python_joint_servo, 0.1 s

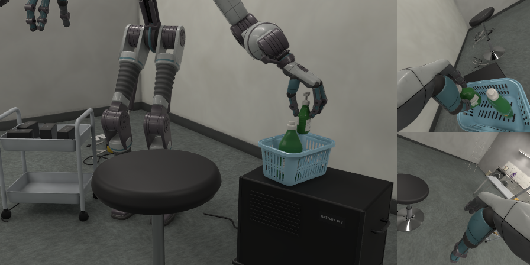R joints 81 26 -64 113 29 -98 67, 692 33 953, 0 0 -100, 100 0 0, 119, tips 21 -14 152, 30 130 154, 6 130 155. L joints -1 28 33 103 0 -75 66, 352 756 659, -1 6 -100, -13 -99 -5, 33, tips 21 -29 153, 30 -82 155, 5 -82 154. Torso joints 465. Camera 1914 881 1045, -91 -29 -29, -31 95 0
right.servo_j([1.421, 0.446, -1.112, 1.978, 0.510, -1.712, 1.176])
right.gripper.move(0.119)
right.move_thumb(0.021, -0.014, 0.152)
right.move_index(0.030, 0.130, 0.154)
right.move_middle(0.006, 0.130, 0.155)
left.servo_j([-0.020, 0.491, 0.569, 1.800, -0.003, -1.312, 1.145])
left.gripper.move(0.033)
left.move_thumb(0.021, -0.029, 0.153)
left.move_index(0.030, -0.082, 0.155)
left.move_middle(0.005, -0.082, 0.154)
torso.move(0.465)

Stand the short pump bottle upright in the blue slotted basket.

left.servo_j([0.005, 0.472, 0.532, 1.736, -0.053, -1.276, 1.164])
left.gripper.move(0.018)
left.move_thumb(0.024, -0.051, 0.148)
left.move_index(0.030, -0.067, 0.151)
left.move_middle(0.006, -0.075, 0.152)
